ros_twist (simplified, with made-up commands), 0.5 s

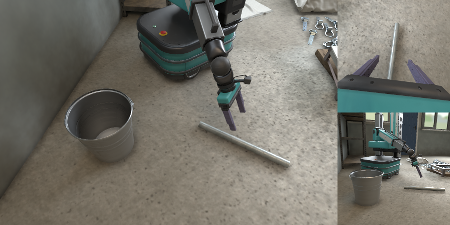R 242 697 175, -18 42 -89, 92 40 0, 105. Camera 797 1017 927, -34 -54 -77, -83 56 -3

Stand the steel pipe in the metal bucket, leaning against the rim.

twist: {linear: {x: 0.000, y: 0.000, z: -0.082}, angular: {x: 0.00, y: 0.00, z: 0.00}}
gripper: {position: 0.105}
